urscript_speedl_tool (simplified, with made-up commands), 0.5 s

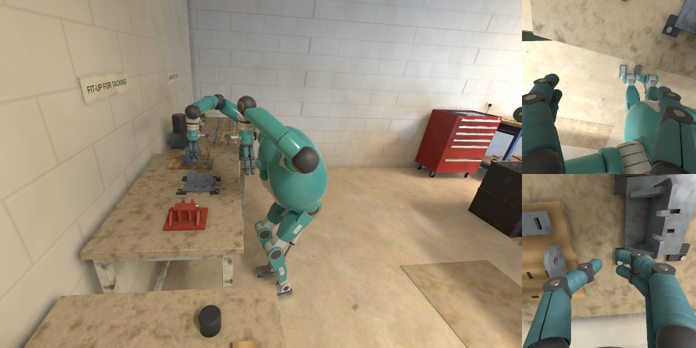R -337 497 1240, 0 100 -4, 10 -4 -99, 18, tips 0 -18 146, 12 17 147, -12 17 147. L -45 395 923, 0 100 0, -31 0 95, 126, tips 0 75 145, 12 -74 147, -12 -74 147. Base. Camera 619, 2 43 90, 100 -5 0

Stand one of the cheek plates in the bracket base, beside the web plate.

right: speedl(in_tool([-0.069, -0.187, 0.002, 0.06, 0.02, 0.00]), a=5)
right: rq_move(219)
right: set_thumb([0.000, 0.000, 0.000])
right: set_index([0.000, 0.000, 0.000])
right: set_middle([0.000, 0.000, 0.000])
left: speedl(in_tool([0.000, 0.000, 0.000, 0.00, 0.00, 0.00]), a=5)
left: rq_move(0)
left: set_thumb([0.000, 0.000, 0.000])
left: set_index([0.000, 0.000, 0.000])
left: set_middle([0.000, 0.000, 0.000])
set_base([0.000, 0.000, 0.000])
